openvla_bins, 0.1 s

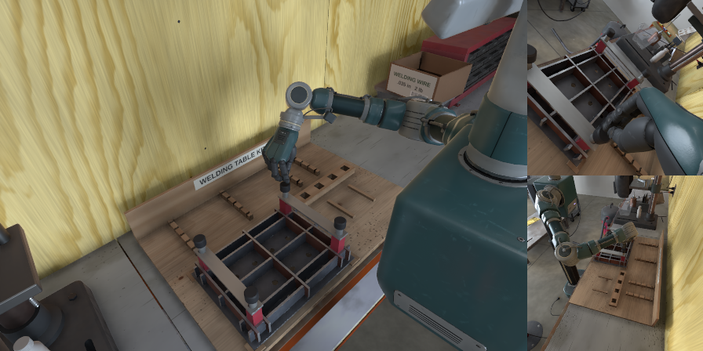R 57 6 891, 6 79 61, -55 54 -64, 0, tips 15 46 122, 25 48 125, 6 47 124, -10 43 56, -22 42 51. Base. Camera 749, -6 -78 -62

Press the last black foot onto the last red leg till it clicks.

127 127 128 128 128 128 0 127 124 130 129 130 129 128 130 129 128 128 128 128 128 128 128 128 128
